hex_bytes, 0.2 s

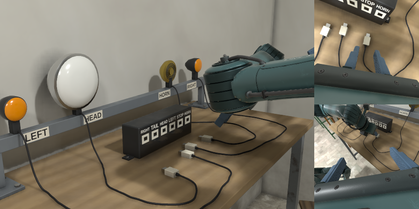R 464 117 945, -84 50 -22, -26 -2 96, 110. L 179 289 918, -46 84 28, 50 -1 86, 36. Camera 361, 0 26 97, 100 1 0

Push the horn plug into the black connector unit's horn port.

8008008008008008000007FE80286B800800800AB8
